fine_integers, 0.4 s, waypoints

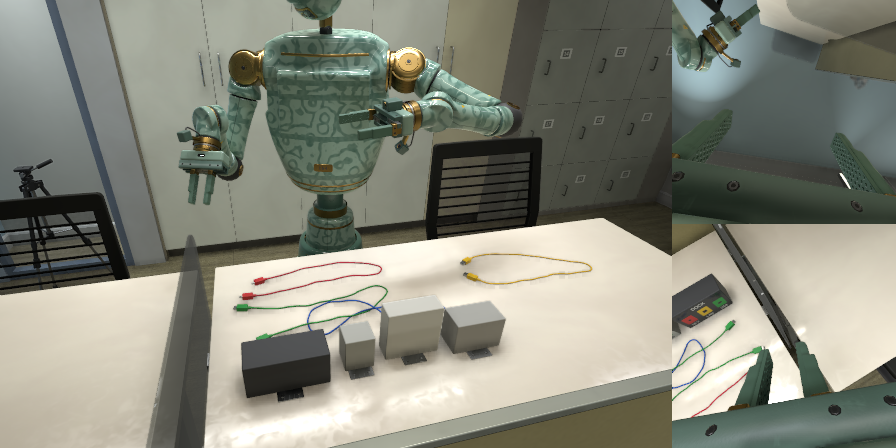R 466 -262 272, 63 0 -77, 0 -100 0, 27. L 437 115 458, 43 -90 -7, 90 44 -4, 110. Base. Camera 1301 184 685, -87 -11 -48, -12 99 0
46617,-26210,27236,-29567,-47,-10587,2743,43650,11487,45824,8833,14734,-8765,11000,0,0,0

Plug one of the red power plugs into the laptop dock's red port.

46591,-26171,27257,-29576,-44,-10593,2743,43603,11553,45833,8827,14728,-8758,11000,680,-820,-2252
